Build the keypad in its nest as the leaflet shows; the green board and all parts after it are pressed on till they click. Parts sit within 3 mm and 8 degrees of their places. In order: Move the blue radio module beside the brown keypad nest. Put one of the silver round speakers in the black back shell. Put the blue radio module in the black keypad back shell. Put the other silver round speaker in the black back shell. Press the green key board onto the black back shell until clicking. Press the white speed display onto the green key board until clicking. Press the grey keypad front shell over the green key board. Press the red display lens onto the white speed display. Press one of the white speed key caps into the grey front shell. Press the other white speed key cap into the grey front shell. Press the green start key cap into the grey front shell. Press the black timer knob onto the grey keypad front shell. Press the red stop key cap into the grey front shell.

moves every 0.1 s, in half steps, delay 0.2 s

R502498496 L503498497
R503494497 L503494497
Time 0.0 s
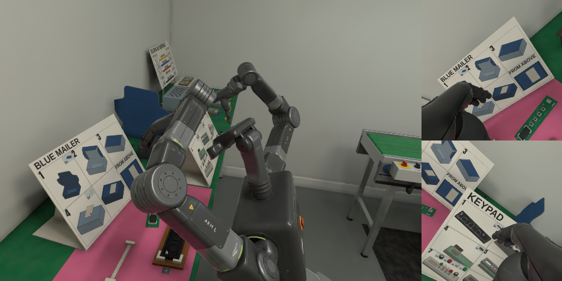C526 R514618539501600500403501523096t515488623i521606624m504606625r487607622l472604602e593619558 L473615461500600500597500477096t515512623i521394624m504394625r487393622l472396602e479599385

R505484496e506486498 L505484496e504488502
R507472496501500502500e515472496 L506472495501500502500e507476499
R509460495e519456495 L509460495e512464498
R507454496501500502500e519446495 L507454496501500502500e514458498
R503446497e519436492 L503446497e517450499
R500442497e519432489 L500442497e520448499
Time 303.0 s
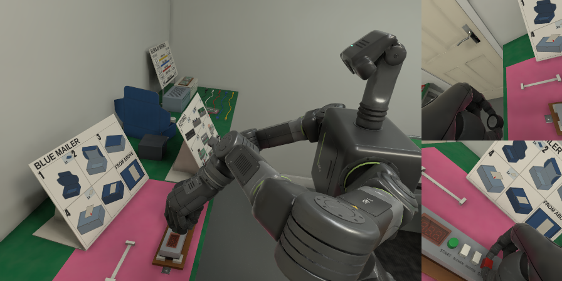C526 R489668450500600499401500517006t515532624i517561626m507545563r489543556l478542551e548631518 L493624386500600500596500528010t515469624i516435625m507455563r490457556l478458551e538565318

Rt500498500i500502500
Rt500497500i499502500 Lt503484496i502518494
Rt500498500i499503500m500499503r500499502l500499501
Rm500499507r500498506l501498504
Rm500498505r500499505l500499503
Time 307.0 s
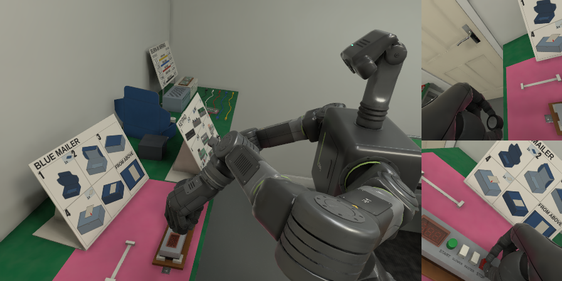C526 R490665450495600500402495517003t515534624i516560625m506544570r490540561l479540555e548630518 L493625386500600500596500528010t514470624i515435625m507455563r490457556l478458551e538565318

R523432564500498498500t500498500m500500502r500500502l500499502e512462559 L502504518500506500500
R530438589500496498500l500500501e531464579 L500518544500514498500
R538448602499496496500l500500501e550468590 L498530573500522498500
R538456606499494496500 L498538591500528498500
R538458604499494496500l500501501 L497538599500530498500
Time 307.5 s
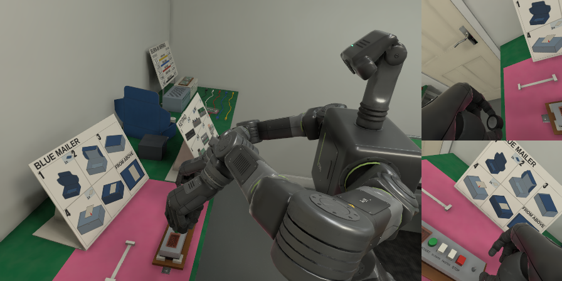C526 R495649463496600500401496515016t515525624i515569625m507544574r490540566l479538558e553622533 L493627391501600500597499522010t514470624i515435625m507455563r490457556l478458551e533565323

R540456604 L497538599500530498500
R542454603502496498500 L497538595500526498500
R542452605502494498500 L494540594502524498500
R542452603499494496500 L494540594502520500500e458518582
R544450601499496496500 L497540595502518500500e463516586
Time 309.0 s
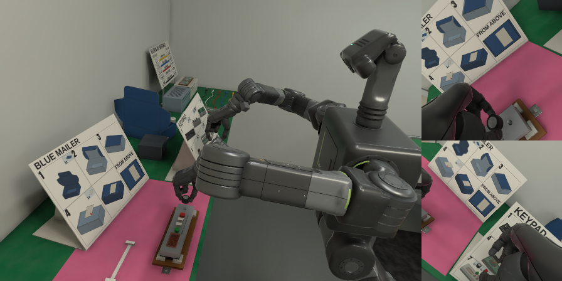C526 R515628514500600499400500507016t515525624i515569625m507544574r490540566l479539560e597600564 L492661459505600498597495475010t514470624i515435625m507455563r490457556l478458551e511583379

hold
hold
L502498500
hold
L502504498
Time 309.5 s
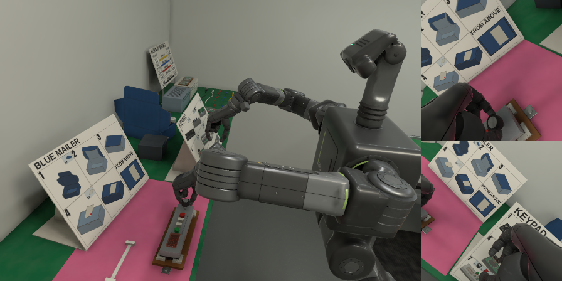C526 R515628513500600499400500507016t515525624i515569625m507544574r490540566l479539560e597600564 L492663460505600498597495476010t514470624i515435625m507455563r490457556l478458551e511584380

R502496498 L500510498500500498500
hold
L502504498
hold
hold
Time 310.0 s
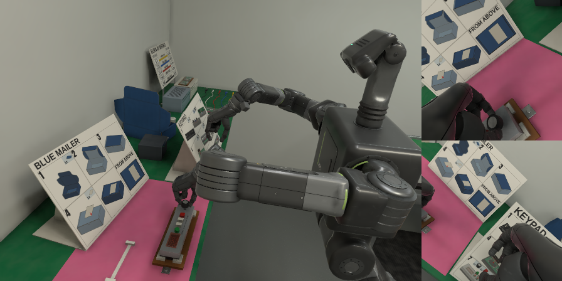C526 R515628514500600499400500507016t515525624i515569625m507544574r490540566l479539560e597600564 L491665460506600498597494475010t514470624i515435625m507455563r490457556l478458551e511585380

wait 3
L501496496
hold
hold
L502498498
hold
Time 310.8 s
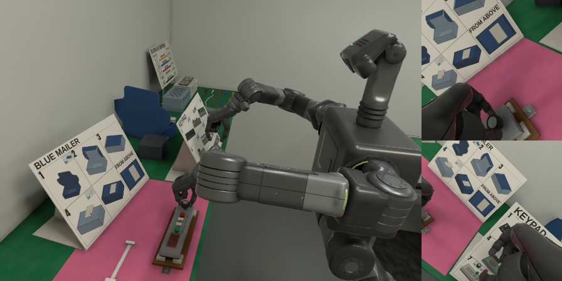C526 R515628514500600499400500507016t515525624i515569625m507544574r490540566l479539560e597600564 L491665459506600498597494476010t514470624i515435625m507455563r490457556l478458551e511585380

hold
L500500498t503482494i503518494
L500500500
L500502500
L502504500
L502508498
L502508500
L502506500
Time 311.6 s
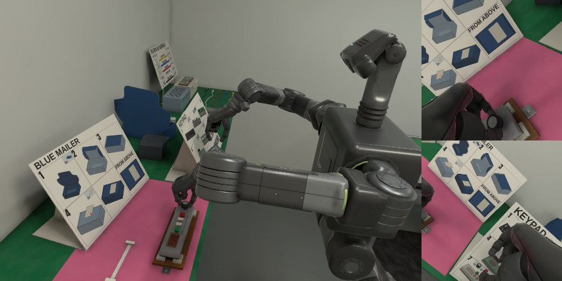C526 R515628514500600499400500507016t515525624i515569625m507544574r490540566l479539560e597600564 L491667460506600498597494476010t515470624i515435625m507455563r490457556l478458551e511586380

L502504498
L502502498
L502500498
hold
hold
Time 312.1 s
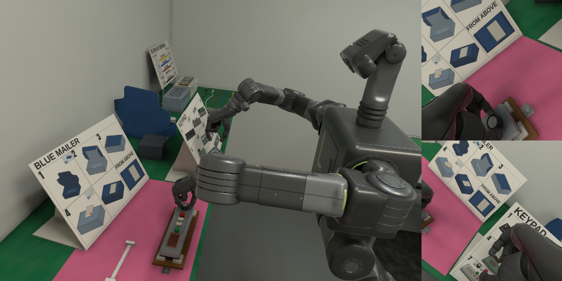C526 R515628513500600499400500507016t515525624i515569625m507544574r490540566l479539560e597600564 L491668460506600498597494476010t515470624i515435625m507455563r490457556l478458551e511587381

Lt501491498i502509498
Lt500501500i500501500
Li500499500
Lt500501500i500499500
Lt500502500i500498500
Lt500503500i500498500
Lt500508500i500493500m500501504r500501504l500501501
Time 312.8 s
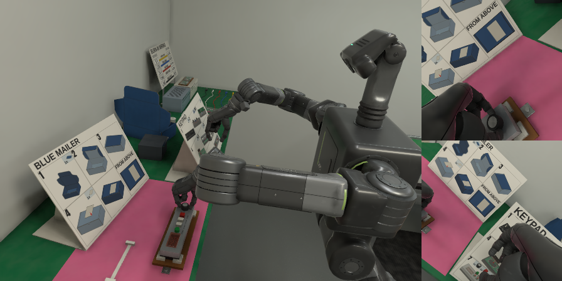C526 R515628514500600499400500507016t515525624i515569625m507544574r490540566l479539560e597600564 L491668460506600498597494476014t515473624i515432625m507455563r490457556l478458551e511587381

Lt500506500i500495500m500501506l501503503
Lm500500506r500502507l501502505
Lm500500506l500501503
L502484498503500506500m500500505r500499503l500500502
L503462496504500516500m499501504r500500502l500500502
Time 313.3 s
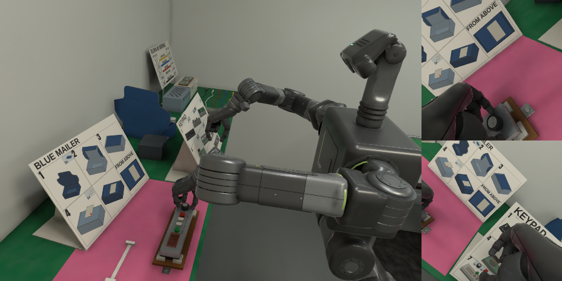C526 R515628514500600499400500507016t515525624i515569625m507544574r490540566l479539560e597600564 L491668460505600498597494476022t515479624i515427625m507456571r490459563l479461556e511587381

L503456496504500518500r500500502
L505472495504500512500m500500502r500501502l500500502
Ll500500502
hold
hold
